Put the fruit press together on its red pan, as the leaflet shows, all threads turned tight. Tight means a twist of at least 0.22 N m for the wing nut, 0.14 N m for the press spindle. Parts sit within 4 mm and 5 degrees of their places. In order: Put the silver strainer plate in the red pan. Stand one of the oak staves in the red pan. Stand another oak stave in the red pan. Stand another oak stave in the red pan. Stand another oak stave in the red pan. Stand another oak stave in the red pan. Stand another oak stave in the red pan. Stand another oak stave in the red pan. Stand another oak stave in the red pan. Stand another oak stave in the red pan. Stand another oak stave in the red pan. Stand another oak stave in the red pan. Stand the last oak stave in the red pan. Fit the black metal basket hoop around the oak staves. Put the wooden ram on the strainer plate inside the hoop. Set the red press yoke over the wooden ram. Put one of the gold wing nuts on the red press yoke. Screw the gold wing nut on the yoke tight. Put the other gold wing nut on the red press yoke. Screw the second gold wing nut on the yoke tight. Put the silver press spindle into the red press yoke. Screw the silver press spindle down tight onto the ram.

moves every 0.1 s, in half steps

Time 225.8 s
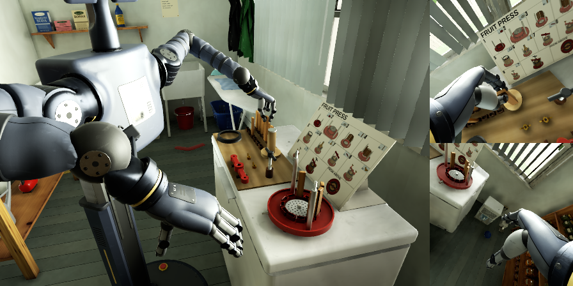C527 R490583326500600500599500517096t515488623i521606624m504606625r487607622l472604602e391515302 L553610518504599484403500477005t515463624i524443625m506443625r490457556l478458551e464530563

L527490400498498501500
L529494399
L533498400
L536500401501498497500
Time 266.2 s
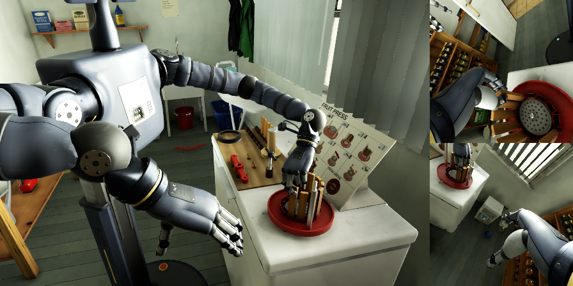C527 R490583326500600500599500517096t515488623i521606624m504606625r487607622l472604602e391515302 L555627414510599487571502570005t515462624i523442625m506443625r490457556l478458551e528568500

L500512500
L500512500
L500510500
L500510500e501498497
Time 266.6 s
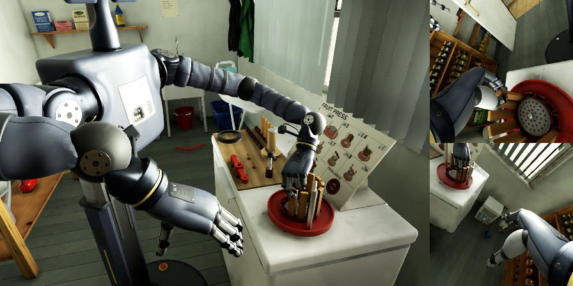C527 R490583326500600500599500517096t515488623i521606624m504606625r487607622l472604602e391515302 L556629414510599487571502570005t515462624i523442625m506443625r490457556l478458551e528569499

hold
L500502500
hold
hold
L500502500t500491497i500505498m500504498
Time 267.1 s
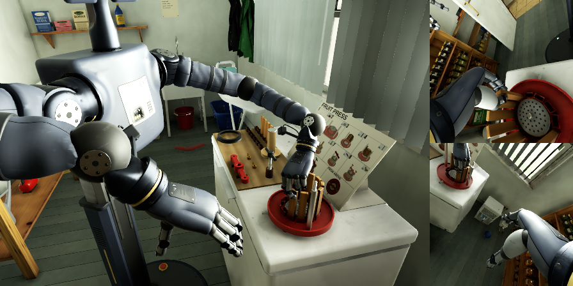C527 R489583326500600500599500517096t515488623i521606624m504606625r487607622l472604602e391515302 L556630414510599487571502570005t514462624i523442625m506443625r490457556l478458551e528569499

Lt500499500i500501500m500501500
Lt500501500i500499500m500499500
L500500500t500502500i499497500m500497500
Lt500503500i500496500m500496500
L500494500t500507500i500493500m500494500r500501501l500501501
